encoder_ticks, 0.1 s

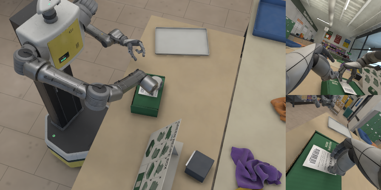R joints 87 10 -99 83 102 -28 -22, 523 229 96, 1 0 -100, -20 98 0, 34, tips 14 26 134, 25 75 135, 6 76 135, -12 77 131. L joints -48 18 -5 138 20 4 53, 350 322 197, 78 -56 -27, -62 -65 -45, 23, tips 14 -23 135, 17 -78 136, 7 -48 80, -11 -43 71. Torso joints 802. Base. Camera 1105 -711 1713, -32 45 -83, 81 58 1
3035,2160,922,2988,3204,1730,1803,34,14,26,134,25,75,135,6,76,135,-12,77,131,1503,2252,1995,3621,2274,2092,2650,23,14,-23,135,17,-78,136,7,-48,80,-11,-43,71,802,0,0,2048

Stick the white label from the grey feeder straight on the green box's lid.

3037,2163,923,2996,3204,1725,1809,37,14,27,134,25,76,135,7,83,138,-12,77,131,1504,2251,1996,3622,2274,2091,2650,23,14,-23,135,17,-78,136,7,-47,80,-11,-44,71,801,0,0,2048
